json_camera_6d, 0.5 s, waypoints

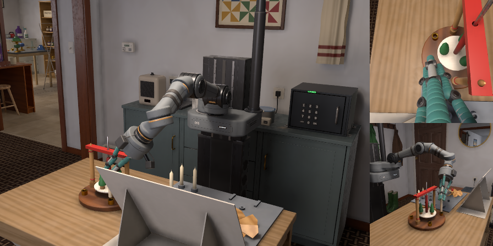R -268 175 1322, -64 65 41, -8 -58 81, 16. Base. Camera 675, 2 -96 -27
{"arm": {"position": [-0.268, 0.175, 1.322], "rotation": [-0.765, -0.486, -0.422, -0.075, -0.583, 0.809], "gripper": 0.016}, "base": [0.000, 0.000, 0.000]}

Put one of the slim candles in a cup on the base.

{"arm": {"position": [-0.267, 0.200, 1.329], "rotation": [-0.758, -0.496, -0.423, -0.071, -0.582, 0.810], "gripper": 0.007}, "base": [0.000, 0.000, 0.000]}
